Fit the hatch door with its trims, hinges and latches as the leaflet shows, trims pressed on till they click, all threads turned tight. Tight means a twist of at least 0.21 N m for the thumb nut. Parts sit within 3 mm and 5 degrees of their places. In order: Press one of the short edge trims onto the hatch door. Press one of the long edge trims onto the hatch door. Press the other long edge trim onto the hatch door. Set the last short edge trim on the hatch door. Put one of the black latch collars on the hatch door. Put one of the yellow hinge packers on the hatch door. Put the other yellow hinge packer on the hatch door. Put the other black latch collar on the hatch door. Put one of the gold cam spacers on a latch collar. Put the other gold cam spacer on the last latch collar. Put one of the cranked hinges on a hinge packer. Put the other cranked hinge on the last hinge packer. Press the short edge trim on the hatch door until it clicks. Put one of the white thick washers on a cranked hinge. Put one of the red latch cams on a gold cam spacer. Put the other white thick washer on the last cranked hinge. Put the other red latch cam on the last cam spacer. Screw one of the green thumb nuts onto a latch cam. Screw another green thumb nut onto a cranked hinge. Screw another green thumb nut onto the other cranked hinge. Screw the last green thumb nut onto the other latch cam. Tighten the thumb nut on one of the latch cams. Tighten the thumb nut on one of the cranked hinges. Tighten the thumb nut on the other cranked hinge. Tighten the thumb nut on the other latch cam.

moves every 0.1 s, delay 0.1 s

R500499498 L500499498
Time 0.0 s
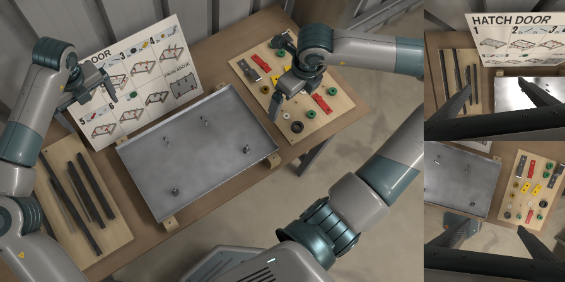C568 R554732369500600500576500564128e637671351 L420732362500600500577500564128e402685281

B499495496
B498483487
B495469476
B493458468
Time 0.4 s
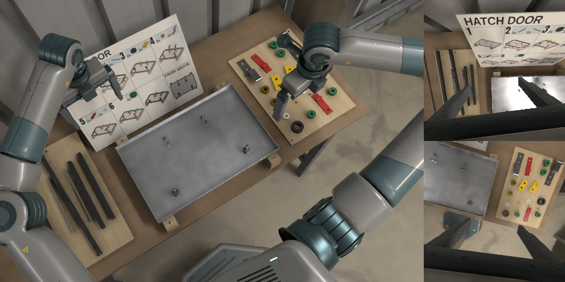C568 R563731371501600500579499562128e647671350 L429733369501600500579499561128e409685289

B492454465
B494458467
B495470476
B498486488
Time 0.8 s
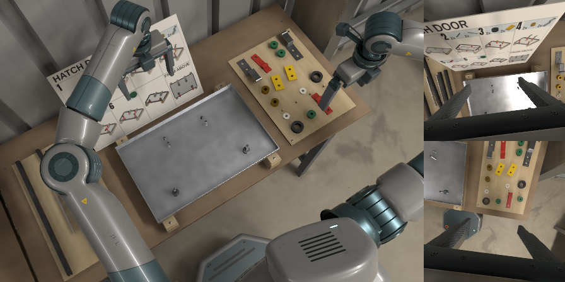C568 R594732377499600499584501554128e669672348 L460732387499600499584501554128e428685306

hold
hold
hold
hold
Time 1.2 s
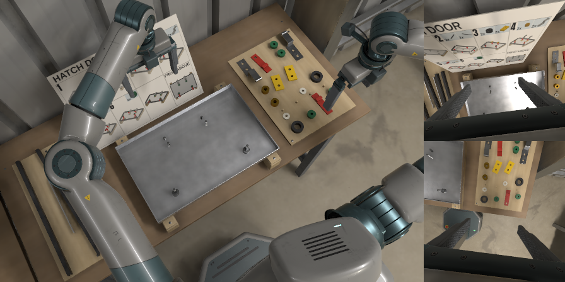C568 R593731376501600500584499554128e674669347 L458733387500600500584500554128e431685309

hold
hold
hold
hold
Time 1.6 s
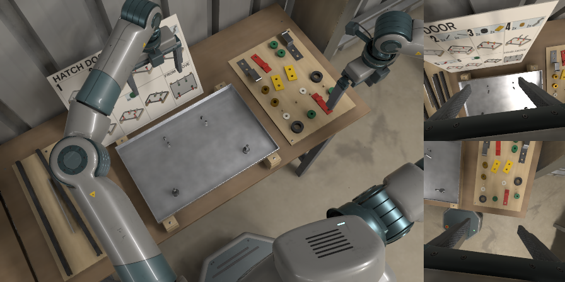C568 R596732377499600500585501553128e675671347 L462732388500600500585501553128e432685310

hold
hold
hold
R501499499
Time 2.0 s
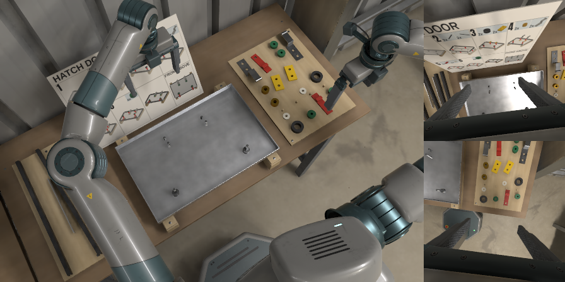C568 R595732377500600500584500554128e674671347 L461732388500600500585500553128e432685310

hold
hold
R500499499
R502500501500501501500
